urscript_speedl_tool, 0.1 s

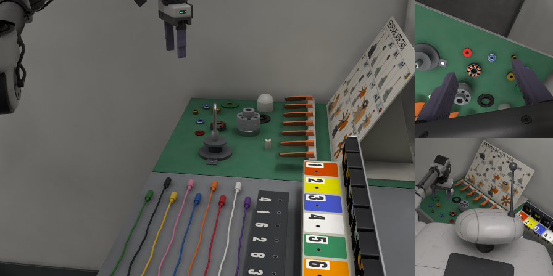R -88 392 1401, 0 100 0, -42 0 91, 69. Base. Camera 1437, -1 42 91, 100 1 0

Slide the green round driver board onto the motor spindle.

speedl(in_tool([0.000, 0.000, 0.000, 0.00, 0.00, 0.00]), a=5)
rq_move(95)
set_base([0.001, 0.175, -0.21])
